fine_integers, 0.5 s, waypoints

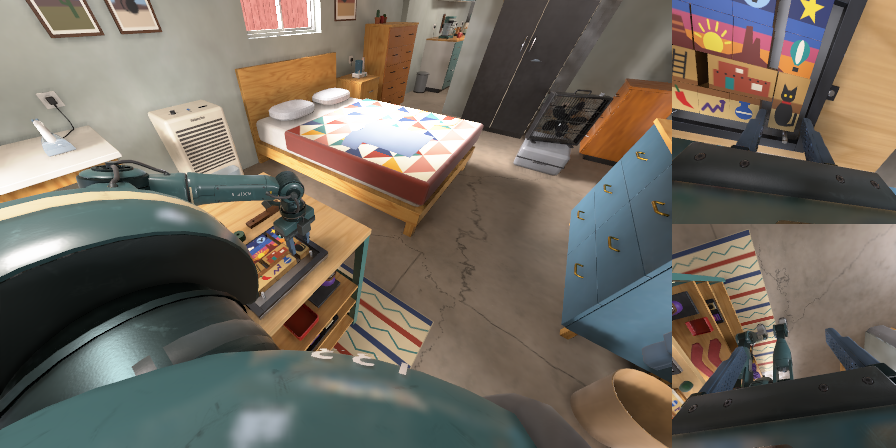R 356 -216 319, 0 0 -100, 0 -100 0, 110. L 368 424 54, 0 -1 -100, 100 1 0, 47. Base. Head 39 44. Camera 93 52 572, 56 46 -69, 64 -77 0
35608,-21605,31879,-31414,5,3,11000,36825,42428,5372,22039,22306,-71,4736,0,0,0,6892,7663

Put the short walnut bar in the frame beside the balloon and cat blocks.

35609,-21602,31881,-31414,3,2,11000,36177,47714,8246,24531,19541,-55,2573,-13,-2,-1,6886,7663
